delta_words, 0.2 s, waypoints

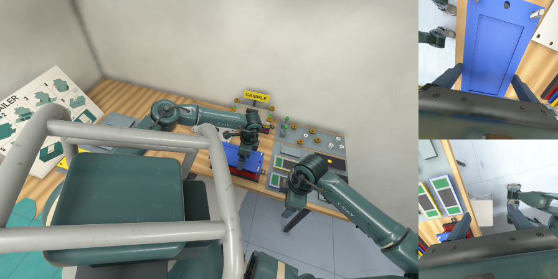R 272 656 274, 2 100 1, -31 1 -95, 80. L 161 731 505, -1 100 1, 32 -1 95, 108. Base. Camera 1654, 2 77 63, 100 -2 0

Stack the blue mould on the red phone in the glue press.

R right 0 L down 13 near 1 close 9 B500500500
